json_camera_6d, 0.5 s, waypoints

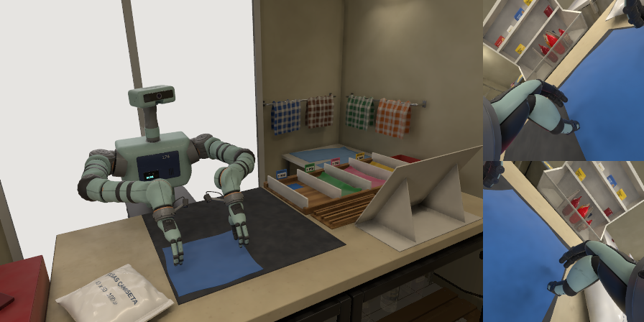R -190 283 958, 7 97 25, 39 20 -90, 40, tips 13 13 104, 18 66 106, 3 65 105. L -8 251 1029, 7 97 25, -38 -20 90, 40, tips 13 -13 105, 17 -65 105, 3 -65 105. Base. Camera 589, -5 -95 -31
{"right": {"position": [-0.190, 0.283, 0.958], "rotation": [0.918, -0.158, 0.363, 0.390, 0.201, -0.899], "gripper": 0.040, "thumb": [0.013, 0.013, 0.104], "index": [0.018, 0.066, 0.106], "middle": [0.003, 0.065, 0.105]}, "left": {"position": [-0.008, 0.251, 1.029], "rotation": [-0.922, 0.155, -0.355, -0.381, -0.202, 0.902], "gripper": 0.040, "thumb": [0.013, -0.013, 0.105], "index": [0.017, -0.065, 0.105], "middle": [0.003, -0.065, 0.105]}, "base": [0.000, 0.000, 0.000]}

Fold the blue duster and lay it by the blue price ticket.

{"right": {"position": [-0.189, 0.306, 0.965], "rotation": [0.918, -0.159, 0.364, 0.391, 0.199, -0.898], "gripper": 0.039, "thumb": [0.013, 0.013, 0.104], "index": [0.018, 0.066, 0.106], "middle": [0.003, 0.065, 0.105]}, "left": {"position": [-0.007, 0.274, 1.036], "rotation": [-0.922, 0.154, -0.356, -0.382, -0.201, 0.902], "gripper": 0.039, "thumb": [0.013, -0.013, 0.105], "index": [0.017, -0.065, 0.105], "middle": [0.003, -0.065, 0.105]}, "base": [0.000, 0.000, 0.000]}
